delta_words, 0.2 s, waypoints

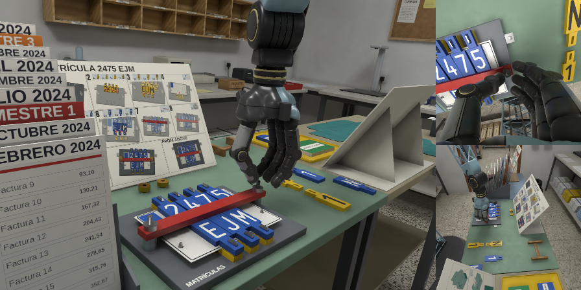R 108 243 646, 4 100 1, 90 -4 43, 12, tips 0 -18 176, 30 16 178, 0 16 178, -30 16 178. Base. Camera 335, 3 29 96, 100 -9 0

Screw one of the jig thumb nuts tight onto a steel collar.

R left 2 up 8 away 1 open 5t500496500i500504500m500504500r500504500
